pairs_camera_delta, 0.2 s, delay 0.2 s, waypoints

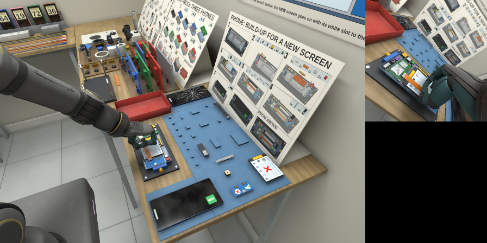R -106 75 637, 5 75 66, 95 -24 21, 0, tips 14 34 90, 16 42 92, 5 37 61. Base. Camera 508, -5 -75 -66

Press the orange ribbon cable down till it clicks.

position x=-1 y=+4 z=+7 rotation rx=-0.4 ry=-0.2 rz=+0.3 thumb thumb_x=+0 thumb_y=+2 thumb_z=-1 index index_x=+0 index_y=-2 index_z=-2 middle middle_x=+0 middle_y=+0 middle_z=-3
